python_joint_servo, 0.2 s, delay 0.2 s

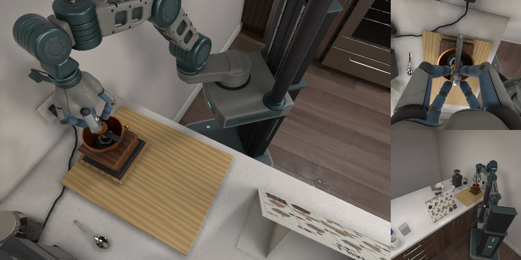R joints 7 -44 22 61 0 97 -155, 549 232 1131, 0 0 -100, -97 -23 0, 34, tips 0 -27 157, 27 0 158, 0 27 157, -26 0 157. Torso joints 580. Base. Camera 377 648 1699, -13 -49 -87, -97 24 1
arm.servo_j([0.114, -0.772, 0.378, 1.069, -0.005, 1.695, -2.709])
arm.gripper.move(0.034)
arm.move_thumb(0.000, -0.027, 0.157)
arm.move_index(0.027, 0.000, 0.158)
arm.move_middle(0.000, 0.027, 0.157)
arm.move_ring(-0.026, 0.000, 0.157)
torso.move(0.580)
base.move(0.000, 0.000, 0.000)

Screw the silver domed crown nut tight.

arm.servo_j([0.094, -0.746, 0.368, 1.085, 0.001, 1.690, -2.497])
arm.gripper.move(0.006)
arm.move_thumb(0.000, -0.018, 0.156)
arm.move_index(0.016, 0.000, 0.155)
arm.move_middle(0.000, 0.016, 0.155)
arm.move_ring(-0.017, 0.000, 0.156)
